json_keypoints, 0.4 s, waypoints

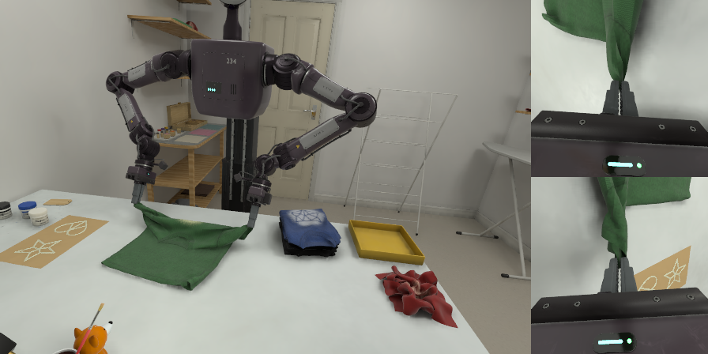R 331 -256 84, 50 5 -87, 87 -1 50, 4. L 328 198 83, 50 -5 -87, -87 -2 -50, 3. Base. Camera 1106 424 548, -91 -22 -34, -26 96 7
{"right": {"points": [271.5, -261.4, 187.6, 321.1, -255.7, 77.8, 341.7, -255.9, 89.7]}, "left": {"points": [268.3, 203.6, 186.8, 318.1, 197.5, 77.2, 337.9, 197.9, 88.6]}, "base": [0.0, 0.0, 0.000]}

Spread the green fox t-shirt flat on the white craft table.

{"right": {"points": [242.9, -260.2, 157.0, 291.7, -254.5, 46.7, 313.8, -254.7, 59.5]}, "left": {"points": [240.6, 206.5, 156.9, 289.6, 200.4, 46.8, 311.1, 200.8, 59.2]}, "base": [0.0, 0.1, 0.000]}
